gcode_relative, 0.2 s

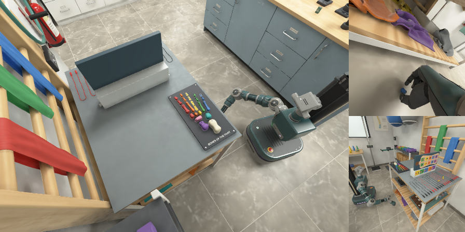R 569 -325 26, 2 0 -100, 93 -36 2, 14, tips 15 27 125, 15 67 126, 7 44 74, -10 40 66, -21 39 60. Base. Camera 1022 330 1692, -11 -47 -88, -96 27 -2

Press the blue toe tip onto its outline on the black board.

G91 G1 X-0.1 Y0.2 Z-8.1
